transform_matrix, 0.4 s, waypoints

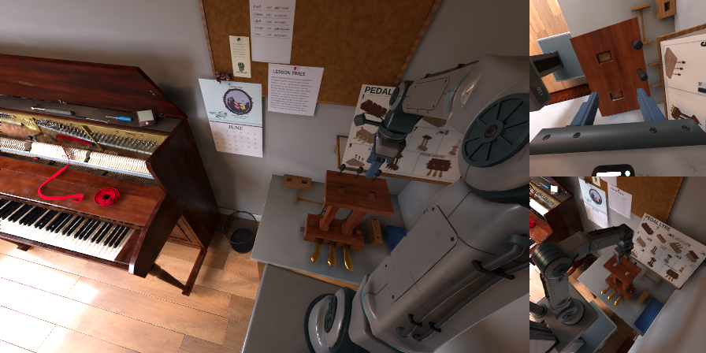R 488 -33 484, -1 0 -100, 99 -11 -1, 60. Base. Camera -2 172 920, 62 18 -76, 28 -96 0
matrix: 0.113 0.994 -0.008 0.488 0.994 -0.113 -0.001 -0.033 -0.002 -0.008 -1.000 0.484; gripper: 0.060
base: 0.000 0.000 0.000

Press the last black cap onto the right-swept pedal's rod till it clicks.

done
